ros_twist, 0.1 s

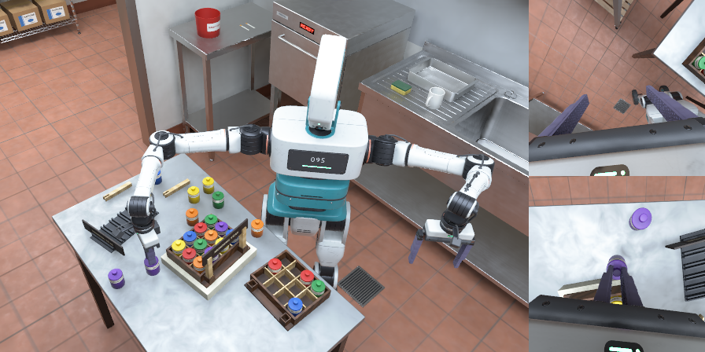R 432 -537 121, 0 -1 -100, -81 -58 0, 17. L 433 378 249, 0 0 -100, -1 -100 0, 128. Base. Camera 1325 -121 1406, -72 -4 -69, -9 100 4

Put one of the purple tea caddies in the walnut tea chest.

right_twist: {linear: {x: 0.155, y: 0.221, z: 0.018}, angular: {x: 0.02, y: -0.07, z: -0.09}}
right_gripper: {position: 0.000}
left_twist: {linear: {x: 0.000, y: 0.000, z: 0.000}, angular: {x: 0.00, y: 0.00, z: 0.00}}
left_gripper: {position: 0.128}
cmd_vel: {linear: {x: 0.000, y: 0.000}, angular: {z: 0.00}}
